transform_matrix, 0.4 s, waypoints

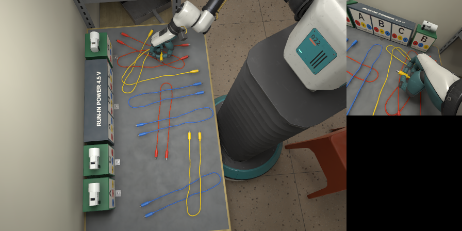R 319 -389 66, 18 32 -93, 87 -49 -1, 0, tips 19 36 106, 19 56 108, 6 45 62, -10 43 56, -22 42 51. Base. Camera 551 122 1094, -14 -25 -96, -87 49 0
matrix: 0.455 0.873 0.175 0.319 0.811 -0.487 0.324 -0.389 0.368 -0.005 -0.930 0.066; gripper: 0.000; thumb: 0.019 0.036 0.106; index: 0.019 0.056 0.108; middle: 0.006 0.045 0.062; ring: -0.010 0.043 0.056; little: -0.022 0.042 0.051
base: 0.000 0.000 0.000

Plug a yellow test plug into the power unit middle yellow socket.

matrix: 0.453 0.874 0.174 0.319 0.812 -0.486 0.324 -0.389 0.368 -0.005 -0.930 0.066; thumb: 0.019 0.048 0.100; index: 0.021 0.045 0.101; ring: -0.011 0.043 0.056; little: -0.021 0.041 0.051
base: 0.000 0.001 0.020
